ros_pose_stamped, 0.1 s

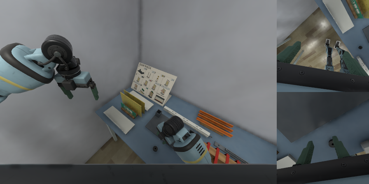R 348 -148 83, 8 10 -99, -86 -50 -12, 50. L 416 253 400, -1 4 -100, -3 -100 -4, 110. Base. Head 0 43. Camera 121 0 708, 73 0 -69, 0 -100 0
right_pose: {position: {x: 0.3483, y: -0.1477, z: 0.0833}, orientation: {x: -0.867, y: 0.495, z: -0.010, w: 0.063}}
right_gripper: {position: 0.0497}
left_pose: {position: {x: 0.4157, y: 0.2529, z: 0.4004}, orientation: {x: -1.000, y: 0.013, z: 0.006, w: 0.020}}
left_gripper: {position: 0.1100}
base: {forward: 0.0000, left: 0.0000, turn_left: 0.000}
head: {pan: -0.001, tilt: 0.758}

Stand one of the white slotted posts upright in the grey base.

right_pose: {position: {x: 0.3718, y: -0.1692, z: 0.0921}, orientation: {x: -0.825, y: 0.557, z: -0.013, w: 0.091}}
left_pose: {position: {x: 0.4157, y: 0.2528, z: 0.4006}, orientation: {x: -1.000, y: 0.013, z: 0.006, w: 0.020}}
base: {forward: -0.0002, left: 0.0000, turn_left: 0.000}
